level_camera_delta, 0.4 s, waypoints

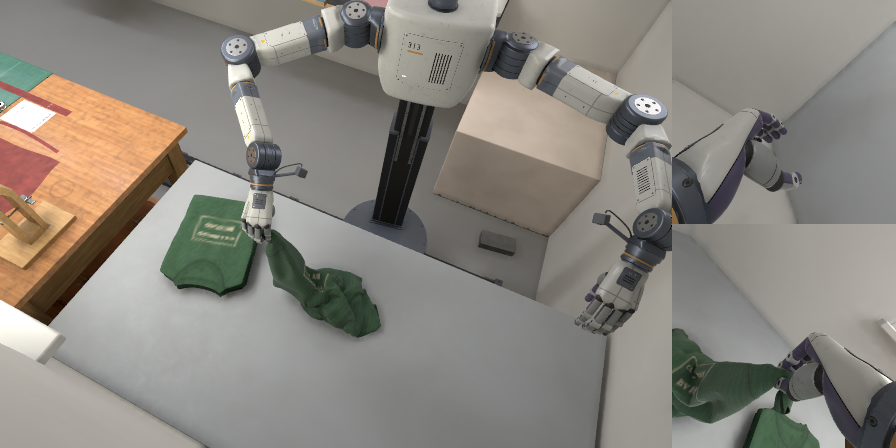R -154 987 591, -2 98 -18, -9 -18 -98, 1, tips 14 35 125, 21 51 126, 3 52 126, -13 48 122, -28 49 109. L 589 858 341, -10 99 -14, 57 17 81, 64, tips 15 -7 124, 21 -86 125, 4 -87 126, -12 -87 122, -28 -89 109. Base. Camera 1299, 3 84 54, 100 -4 0

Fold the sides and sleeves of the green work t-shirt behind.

R500500500500500500499t507544476i497475487m502486493r500499500l500500500 L500533500500500500499t500501500i500500500m500499499r500500500l500500500 B500500500
